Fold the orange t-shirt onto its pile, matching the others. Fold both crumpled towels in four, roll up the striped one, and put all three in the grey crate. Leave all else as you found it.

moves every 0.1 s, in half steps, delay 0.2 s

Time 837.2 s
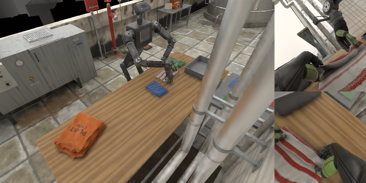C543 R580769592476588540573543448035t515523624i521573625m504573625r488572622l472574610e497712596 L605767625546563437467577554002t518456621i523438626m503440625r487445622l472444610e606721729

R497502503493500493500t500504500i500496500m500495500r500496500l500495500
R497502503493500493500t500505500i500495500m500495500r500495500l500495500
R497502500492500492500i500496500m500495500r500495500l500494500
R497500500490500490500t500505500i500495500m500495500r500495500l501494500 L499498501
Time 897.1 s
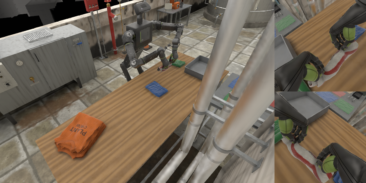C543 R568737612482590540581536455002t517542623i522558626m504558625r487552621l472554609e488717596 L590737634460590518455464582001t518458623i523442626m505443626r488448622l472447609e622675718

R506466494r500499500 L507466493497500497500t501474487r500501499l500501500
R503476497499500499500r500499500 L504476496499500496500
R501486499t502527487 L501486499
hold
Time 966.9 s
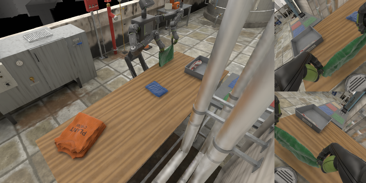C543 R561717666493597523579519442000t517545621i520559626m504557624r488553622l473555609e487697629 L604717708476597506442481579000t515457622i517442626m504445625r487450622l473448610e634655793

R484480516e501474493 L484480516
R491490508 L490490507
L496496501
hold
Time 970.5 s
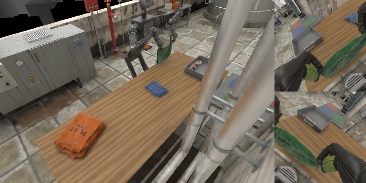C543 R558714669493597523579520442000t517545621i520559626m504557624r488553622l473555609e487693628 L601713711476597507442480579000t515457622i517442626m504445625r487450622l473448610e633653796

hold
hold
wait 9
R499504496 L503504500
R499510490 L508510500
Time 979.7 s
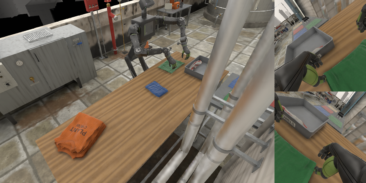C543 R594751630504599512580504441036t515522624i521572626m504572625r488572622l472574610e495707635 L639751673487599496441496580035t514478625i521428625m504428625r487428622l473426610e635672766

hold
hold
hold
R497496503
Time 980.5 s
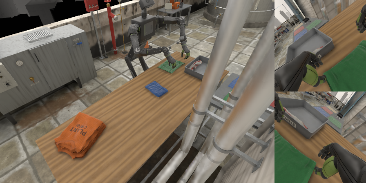C543 R594750630504599512580504441036t515521624i521572626m504572625r488572622l472574610e495706635 L639750674488599496441496580035t514478625i521428625m504428625r487427622l473426610e635672766

B505484499
B509471499
B511465498
R492502489501500499500 B510470498
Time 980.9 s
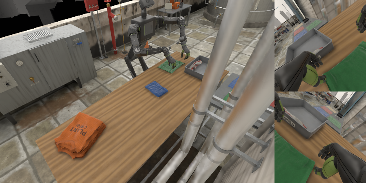C543 R592750626504599511580504441036t515521624i521572626m504572625r488572622l472574610e492706629 L637750669487599495441497580035t514478625i521428625m504428625r487427622l473426610e632672760

B506483499
hold
R509490523
hold
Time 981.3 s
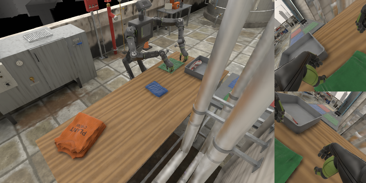C543 R585751614504599513580504440036t515521624i521572626m504572625r488572622l472574610e488706621 L630750657488599497441496581035t514478625i521428625m504428625r487427622l473426610e628672752

hold
hold
hold
hold
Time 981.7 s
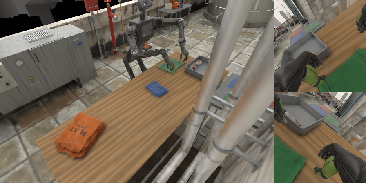C543 R587750617504599512580504441036t515521624i521572626m504572625r488572622l472574610e488706621 L632750660488599495441496581035t514478625i521428625m504428625r487427622l473426610e628672752

hold
hold
R493492507499494499500 L493492501499506499500
R483490511497486497500r500501500l500501500 L486488497497512497500t501501500i500499500l500499500
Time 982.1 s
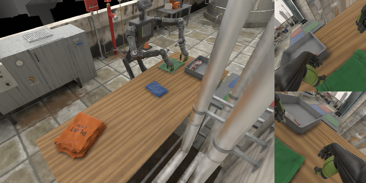C543 R586750616504599512580504440036t515521624i521572626m504572625r488572622l472574610e488706621 L631750659488599496441496581035t514478625i521428625m504428625r487427622l473426610e628672752

R473486516496478496500 L477482492494520494500
R468484518493470496500t500499500i500501500m500501500 L472480492494524492500m500499500r500499500
R468484521493468496500 L470482490494526492500t500501500
R469488523494468494500r500501500l500501500 L470486490493526493500i500499500l500499500
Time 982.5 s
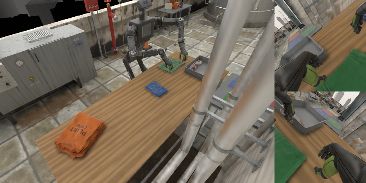C543 R582748619505599509589500454036t515521624i521572626m504573625r488573622l472575610e481705619 L628747658491599494453501588036t515479625i521427625m504428625r487427622l473425610e628671753

R470492524494468494500 L470488490493528493500
R469492526494468494500 L472490489494528494500t500501500m500499500
R470494527494468494500 L470494487494526494500
R472496526494470494500t500499500i500501500m500501500l500501500 L472494486494526492500r500499500e496492482
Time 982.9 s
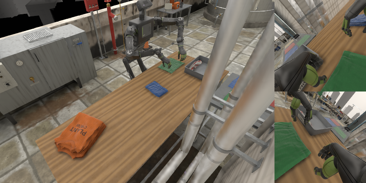C543 R575746624507600505597494477038t515521624i521573626m504573625r488574622l472576610e472704618 L622745655495599491472507596038t515480625i521427625m504427625r487426622l473424610e628670753

R473496527493470496500 L472496486494526492500e496492482
R472496528493468496500 L473496484493528493500e494490477
R472496528494468494500 L473500484494528494500
R473500530494468497500m500499500 L473500484497528494500
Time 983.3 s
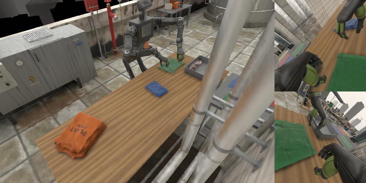C543 R570746629510599502600490498039t515520624i521574626m504574625r488574622l472576610e467702618 L617744651498599488490512599039t515480625i521427625m504426625r487425622l473424610e628669750

R475502534496468501500 L473502482501530496500e489490463
R477506540499468504500t501501500i500499500m501500500r500499500l500499500 L475508477506532497500t500499500m500501500r500501500e490516467
R480512545499468504500m500499500 L475512477506532497500
R485516552499468504500m499500500 L472518480507532499500t500498500i500501500l500501500
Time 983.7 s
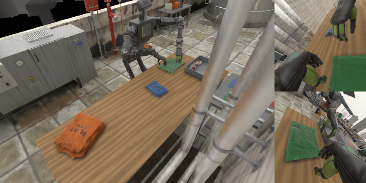C543 R564747637510600501596490526039t515520624i521574626m504573625r488574622l472576610e462700618 L611745646499599488515512598039t515480625i521427625m504426625r487425622l473424610e625667742

R489520557500468506500t500505500i500497500m500499500 L470522479504534499500t500499500r500501500
R494522554500468506500t499500500i500499500r500499500l500499500e527506499 L472524477504534499500t500498500
R500526551497468506500t499500500m500499500 L472528475506532497500t499500500m500501500
R506528545497468503500t500499500 L470530473506532497500t499500500i500501500r500501500
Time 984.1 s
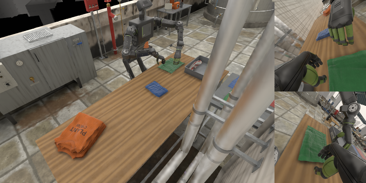C543 R561751648506600503587494548034t515523624i521572626m504573625r488573622l472575610e465701618 L605751641498600493539507592036t515478625i521427625m504427625r487427622l473425610e623679736

R514532540500468503500 L470536473506532497500
R520538534501468501500 L470538473504530496500
R521536527501474499500 L472536477503524497500
R517530520501482496500 L479528484503518497500t501500500
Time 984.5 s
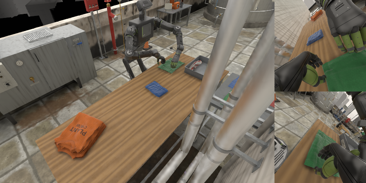C543 R564759657503600503573496568035t515522624i521572626m504572625r488572622l472575610e474706619 L598759635499600499560502580035t514478625i521428625m504428625r487428622l473425610e615689725

R510516513 L489516494
R501504507500498500500
L500496503
hold
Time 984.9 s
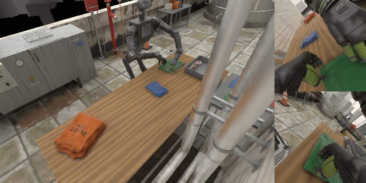C543 R566763659504600504567494574035t515522624i521572626m504572625r488572622l472575610e478709621 L595763632500600500566500575035t515478625i521428625m504428625r487428622l473425610e610692720

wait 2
R500498500
hold
R501498501
hold
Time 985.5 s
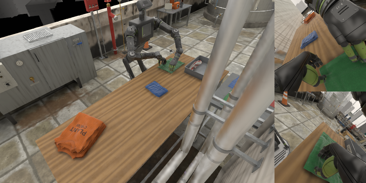C543 R566763659504600504567494574035t515522624i521572626m504572625r488572622l472575610e478708621 L596763632500600500566500575035t515478625i521428625m504428625r487428622l473425610e610692720

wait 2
R501500501 L500502503
R506506503 L501506504
R508510506 L503510506
R511514506 L504512507
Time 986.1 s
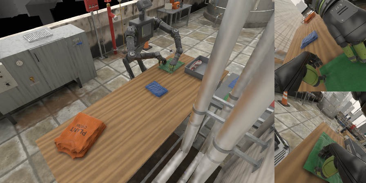C543 R567764659504600504567494574035t515522624i521572626m504572625r488572622l472575610e479709621 L596764632500600500566500575035t515478625i521428625m504428625r487428622l473425610e610693720

R514514506 L504514507e494506494
R513514504 L503514506
R510510504 L501510504
R507508504 L501508504
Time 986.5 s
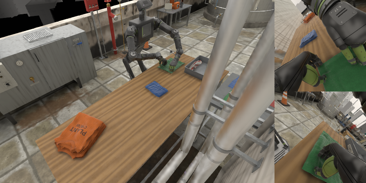C543 R570767660504600504567494574035t515522624i521572626m504572625r488572622l472575610e482711622 L597767633500600500566500575035t515478625i521428625m504428625r487428622l473425610e609694720

hold
hold
hold
R499502501 L499502504
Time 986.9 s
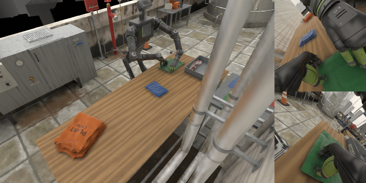C543 R571769660504600504567494574035t515522624i521572626m504572625r488572622l472575610e483711623 L597769633500600500566500575035t515478625i521428625m504428625r487428622l473425610e609695720

R499508501 L500508503
R500512503 L500510503
R500512503 L499510504
R499508501
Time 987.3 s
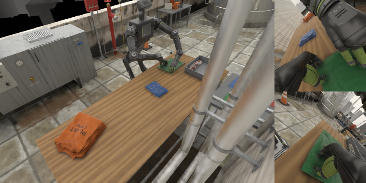C543 R571770660504600504567494574035t515522624i521572626m504572625r488572622l472575610e483712623 L597770633500600500566500575035t515478625i521428625m504428625r487428622l473425610e608696719

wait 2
R499504501 Lt500501500
R499502501 L499500501i499500500
Rt499499501
hold
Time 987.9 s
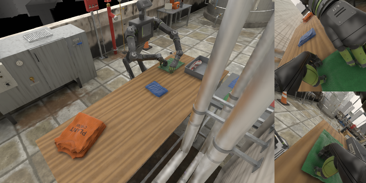C543 R571770660504600504567494574035t516522624i521572625m504572625r488572622l472575610e483712623 L597771634500600500566500575035t515478625i521429625m504428625r487428622l473425610e607697719

Lt499500500m501500500
hold
Rt499501500i500499500r500497500l501496500 Lt500499500r500504500l500505500
R500504503t500507499i500496500m500499500r500494500l501494500 L501500504t501493499i500503500m500502500r500506500l500507500
Rt501515496i500493498m500497499 Lt501485497i500507499m500504499
R501504504t502524493i499488497m500494498r500496500l500497500 L501500504t502476493i500513497m500507498r500503500
Rt502526491i499486496m500492498l500497500 L501500504t502474491i500515496m500508498r500503500l500502500
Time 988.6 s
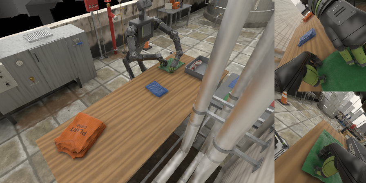C543 R571770660504600504567494574027t515528624i521569625m504571625r488567622l473570610e483712623 L597771634500600500566500575026t516472624i521431625m505430625r487433622l473431610e608697719

R500500506t502519493i500488497m500493499r500498500 L501500504t502482493m500507499r500503500l500503500
R500500506i500489497m501494499r500497500l500497500 L501498504t501490496r500504500l500504500
Rm501495499r500496500l500496500 L503498506t500491497m500505499r500504500l500504500
R501500504t501512495m500495499r500496500 Li500509498
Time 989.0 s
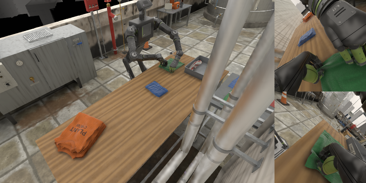C543 R572771660504600504567494574005t516543620i521562624m504564624r488564622l473566610e483712624 L598772634500600500566500575006t517457620i521438624m504436624r487437622l473434610e608697720

Rl500497500 Lm500505499r500502500l500502500
R500500506t501514495i499488497m500495499r500498500 L501500504t501487495i499512497m500506499r500502500l500502500
R500500506t502515494i499487497l500498500 L503500506i499512496m500506498r500502500l500502500
R503500506t502516493i500486496m500494499r500498500 L503500506t501484494i499514496m500507498r500502500l500502500
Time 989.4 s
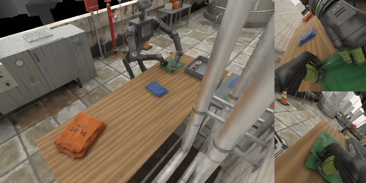C543 R572771661504600504567494574004t516543620i521562624m504562624r488561622l473562610e484713624 L598771634500600500566500575005t517458620i521438625m504437624r487440622l473438610e608697720

R503502506t502518492i500485495m500493498r500497500l500497500 L503500506t501482492i500515495m500508497r500502500l500502500
Rt502519491i500485495 L503500506t501482491i500516494r500502500l500502500
R500502506t502520491i499484495m501493498r500498500 L503500506t501481491m500508497r500503499l500502500
Ri499484494r500498500l500499500 L503500506t501481491
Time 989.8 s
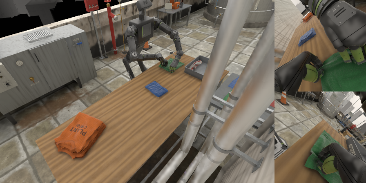C543 R572771661504600504567494574003t516543621i521561625m504561624r488558622l472559610e484713624 L599771635500600500566500575003t517457621i522439625m504439624r487442622l473440610e609697720

R501502507t502521490i499484494m500493497l500498500 L503500506i498517494
Rt502522490i499483494m500492497r500498499 L503500506m501508497l500501500
R503502506 Lt501480490
Rr500498500 L503502506r500502500
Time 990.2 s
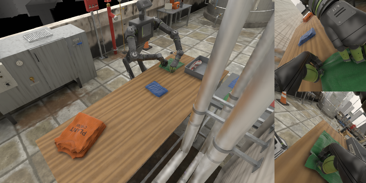C543 R573770661504600504567494574003t516543622i521560625m504560625r488556622l472557610e485713624 L599771635500600500566500575003t517457621i521439625m504440624r487443621l473442610e609697721

Rt502523489i499482493m501492497r500498500l500499500 Lm500508497l500501500
hold
Rl500499500 Li500518494
Rm500492497 Lt502479490
hold
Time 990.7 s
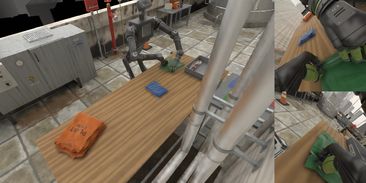C543 R573770662504600504567494574002t516543622i521560626m504559625r487555622l472556610e485713624 L599771635500600500566500575002t517457621i522439626m504441625r487445622l473443610e609697721

Rl500499500 Li498518493m500508497r500501500l500501500
R499502504i499481493r500499500 L501500504
R500498506 L501496504m501509497
R500492506t503524488m500491496 L503490506t502478490
R503486506r500498500 L503484506t502478489i499519493r501501500l500501500
R504478507 L504476507t502477489
